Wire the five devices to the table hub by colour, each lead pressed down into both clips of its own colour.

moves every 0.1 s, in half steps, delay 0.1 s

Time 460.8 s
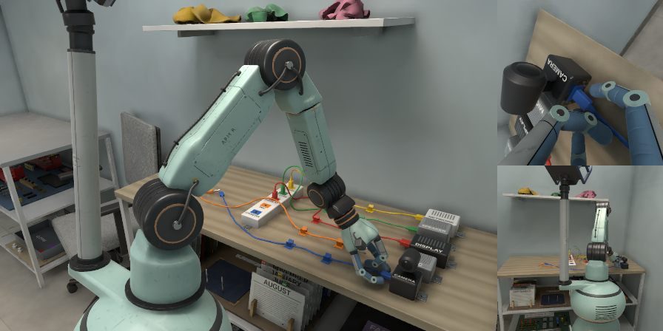C522 R580648434555574462443567547036t500529602i522510645m477510646e513523447

Rt500500501i497500501m504500500
hold
hold
Ri499500500
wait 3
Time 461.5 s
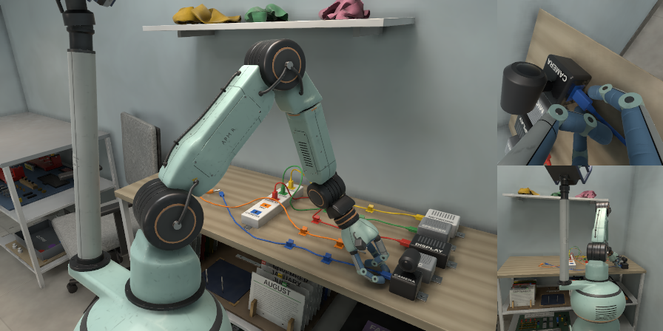C522 R580648435555574462443567547031t500529603i518510646m482510647e513523447

hold
hold
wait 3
R500474500
R499448503
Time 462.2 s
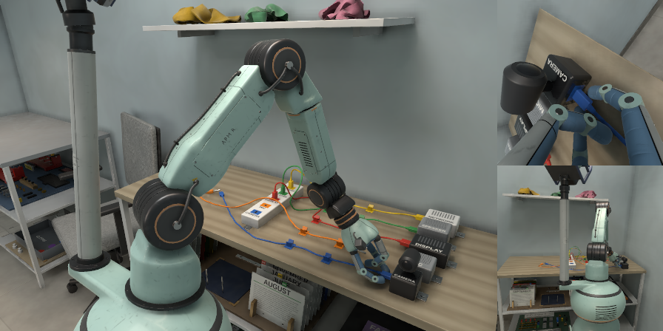C522 R580648435555574462443567547031t500529603i518510646m482510647e513523447

R491434512
R483434529
R468450560499500503500
R454466586
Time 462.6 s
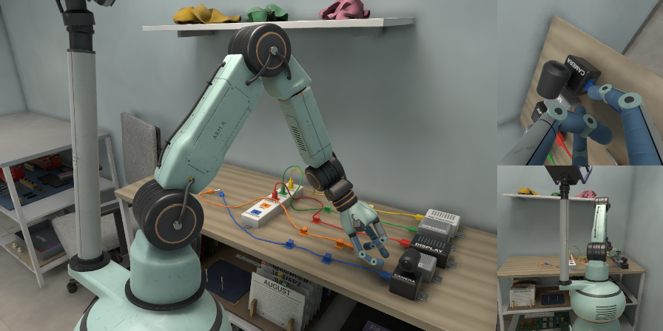C522 R578635438555574462443567547031t500529603i518510646m482510647e504514444

R447474602499500503500
R444476605499500504500
R441478604499500504500
R445484598499498504500
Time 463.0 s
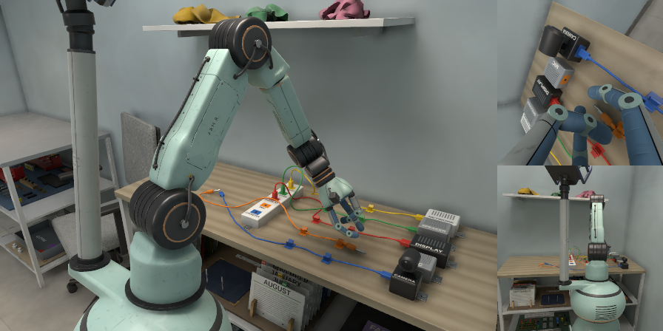C522 R567629458554575462441566547031t500529603i518510646m482510647e494512450

R456502586499498504500
R470524566
R488548538
R501564515501500502500
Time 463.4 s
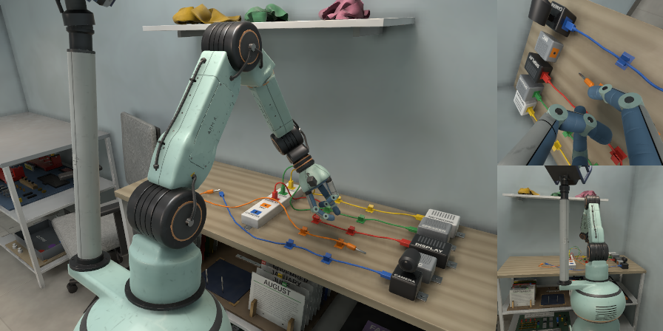C522 R557629477552576462439565546031t500529603i518510646m482510647e491514457

R507564502
R509552495
R504530494
hold
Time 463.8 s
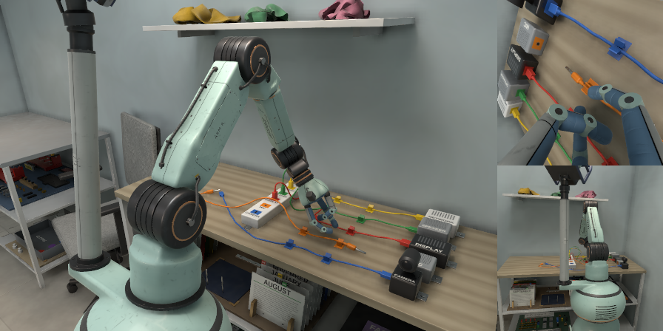C522 R558642478551577461439564546031t500529603i518510646m482510647e497522464

hold
hold
R519504487501498502500
R537508474503498503500
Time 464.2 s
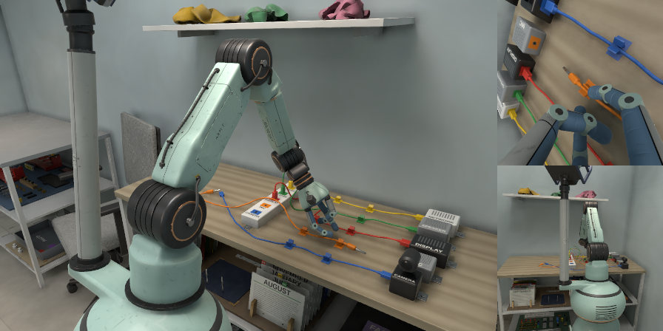C522 R558643478552577462439564546031t500529603i518510646m482510647e497523465

R542512470504498505500
R537514472505496507500
R529518479
R521522486
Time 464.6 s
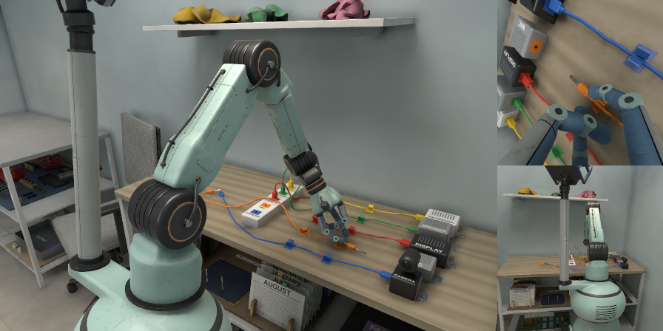C522 R566646472549580465435561546031t500529603i518510646m482510647e502523461

R512524492
R509524495
R503514497
R500504500
